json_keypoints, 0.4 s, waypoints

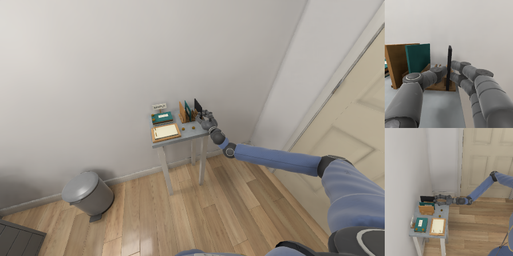R 900 -184 61, 98 20 1, 20 -98 1, 2, tips 0 -13 176, 15 11 178, -15 11 178. Base. Camera 139 -17 588, 75 -10 -65, -13 -99 0
{"arm": {"points": [782.1, -207.7, 60.5, 897.5, -173.0, 61.3, 901.9, -194.7, 61.5], "thumb": [0.0, -13.2, 175.8], "index": [15.2, 11.5, 177.5], "middle": [-15.2, 11.3, 177.8]}, "base": [0.0, 0.0, 0.000]}

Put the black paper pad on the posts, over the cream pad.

{"arm": {"points": [755.4, -211.9, 176.3, 867.7, -168.4, 177.0, 873.4, -187.8, 178.8], "thumb": [0.0, 6.5, 166.1], "index": [15.2, -3.4, 170.8], "middle": [-15.2, -6.1, 170.0]}, "base": [-0.2, 0.1, 0.000]}
